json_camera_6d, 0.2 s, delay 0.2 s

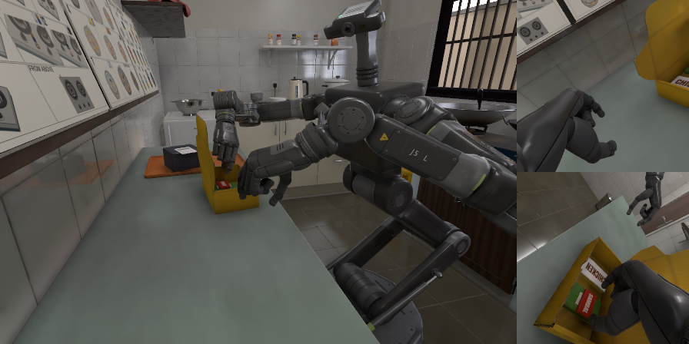R -100 -14 876, -20 95 23, 30 28 -91, 32, tips 15 14 124, 15 78 125, 6 44 74, -10 40 66, -22 39 60. L 0 48 551, -23 83 51, 97 21 10, 28, tips 14 -17 124, 15 -77 125, 7 -44 74, -10 -41 66, -21 -39 60. Base. Camera 1169, -1 -95 -33
{"right": {"position": [-0.100, -0.014, 0.876], "rotation": [0.931, 0.118, 0.345, 0.302, 0.281, -0.911], "gripper": 0.032, "thumb": [0.015, 0.014, 0.124], "index": [0.015, 0.078, 0.125], "middle": [0.006, 0.044, 0.074], "ring": [-0.010, 0.040, 0.066], "little": [-0.022, 0.039, 0.060]}, "left": {"position": [0.000, 0.048, 0.551], "rotation": [0.026, -0.517, 0.856, 0.974, 0.207, 0.096], "gripper": 0.028, "thumb": [0.014, -0.017, 0.124], "index": [0.015, -0.077, 0.125], "middle": [0.007, -0.044, 0.074], "ring": [-0.010, -0.041, 0.066], "little": [-0.021, -0.039, 0.060]}, "base": [0.000, 0.000, 0.000]}

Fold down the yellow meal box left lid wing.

{"right": {"position": [-0.101, -0.036, 0.878], "rotation": [0.992, 0.091, 0.083, 0.068, 0.157, -0.985], "gripper": 0.029, "thumb": [0.015, 0.016, 0.124], "index": [0.015, 0.076, 0.125], "middle": [0.006, 0.044, 0.074], "ring": [-0.010, 0.040, 0.066], "little": [-0.021, 0.039, 0.059]}, "left": {"position": [-0.033, 0.038, 0.588], "rotation": [-0.018, -0.552, 0.833, 0.976, 0.172, 0.136], "gripper": 0.028, "thumb": [0.015, -0.016, 0.124], "index": [0.015, -0.076, 0.125], "middle": [0.007, -0.044, 0.073], "ring": [-0.010, -0.041, 0.066], "little": [-0.021, -0.039, 0.059]}, "base": [0.000, 0.000, 0.000]}
